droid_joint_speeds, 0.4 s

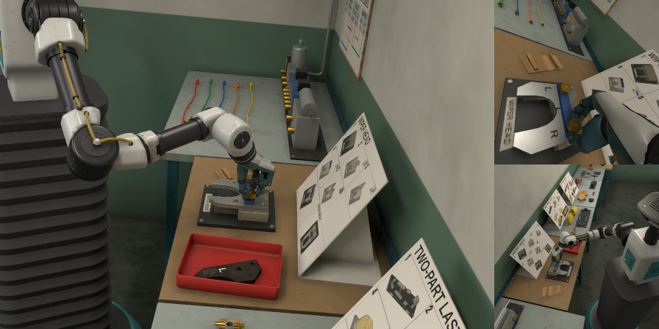R joints -3 49 107 56 -62 -11, 435 -394 79, -1 0 -100, 92 38 -1, 21, tips 14 29 124, 24 64 126, 6 66 125, -10 41 61, -21 41 55. Torso joints 435. Base. Camera -198 -1526 764, 43 80 -42, 89 -44 9

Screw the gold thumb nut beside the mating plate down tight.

[0.11, -0.80, 0.14, -1.80, -0.64, 1.69, 0.94, 0.000, 0.000, 0.000, 0.000, 0.000, 0.000, 0.000, 0.000, 0.000, 0.000, 0.002, -0.006, -0.001, 0.000, -0.007, 0.000, 0.000, 0.000, 0.000]
